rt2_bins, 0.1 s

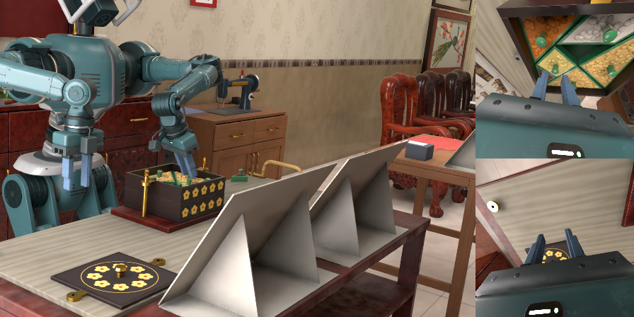R 429 -378 1005, 0 0 -100, 1 100 0, 40. L 463 -7 982, 11 42 -90, -96 27 0, 26. Base. Camera 1483 -1350 1406, -53 82 -22, 83 56 9

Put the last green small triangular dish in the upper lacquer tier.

0 128 128 128 128 128 128 163 124 139 139 124 129 127 181 128 128 128
